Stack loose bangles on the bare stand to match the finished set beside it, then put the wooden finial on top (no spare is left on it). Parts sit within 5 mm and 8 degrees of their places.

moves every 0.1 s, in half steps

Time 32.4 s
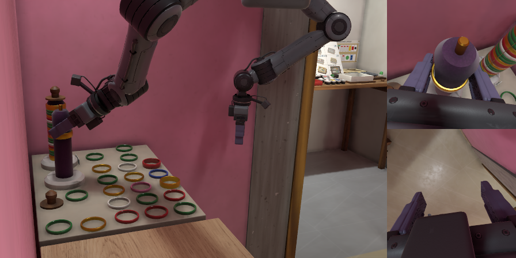C517 R547622628500600500515500599094e623519636 L409590538419557513515500599059e480504465

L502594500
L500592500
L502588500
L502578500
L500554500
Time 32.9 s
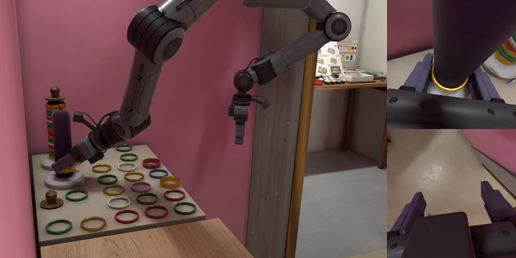C517 R547622628500600500515500599094e623519636 L409617538419557513516500599059e482518479

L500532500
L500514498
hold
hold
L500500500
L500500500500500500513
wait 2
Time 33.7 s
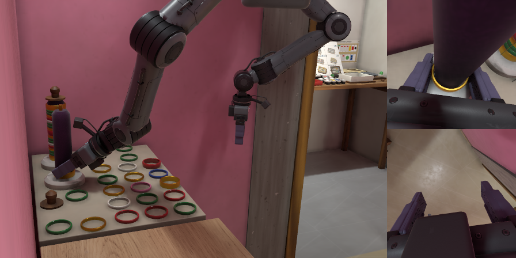C517 R547622628500600500515500599094e623519636 L409620538419557513515500599059e483520482

hold
hold
hold
L502500500
L514496499
L528494495
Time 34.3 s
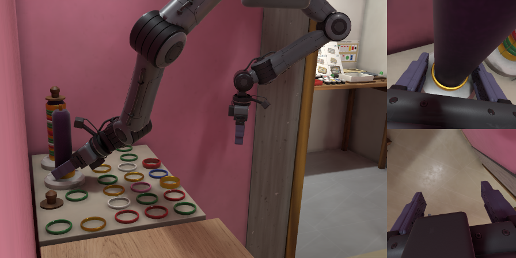C517 R547622628500600500515500599094e623519636 L410619538419557513515500599072e483520481

L542490494500502500500
L556488499500506500500
L575488507500512500500
L588490516500518500500e506492477
L586492520500518500500e505496485
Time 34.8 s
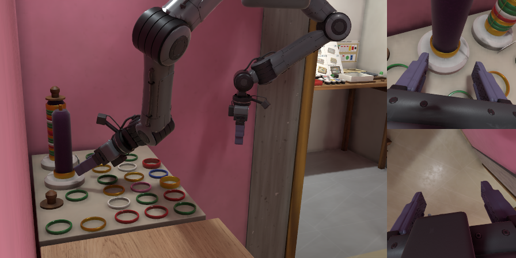C517 R547622628500600500515500599094e623519636 L428616539421558520524500597072e485518474

L574492519500516500500e515506489
L554496515500510500500e521510490
L533498509e517512492
L515498505500502502500
hold
